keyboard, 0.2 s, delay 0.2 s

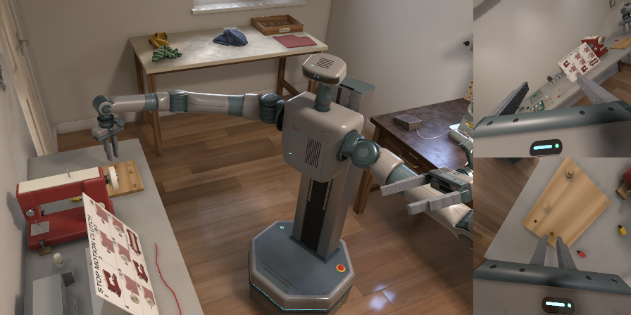R -530 1064 1442, 0 100 -1, -62 -1 -79, 24. L 412 636 713, -96 22 -18, -8 40 91, 128. Base. Camera 1149, 2 59 81, 100 -3 0

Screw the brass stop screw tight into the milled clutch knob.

R> f4
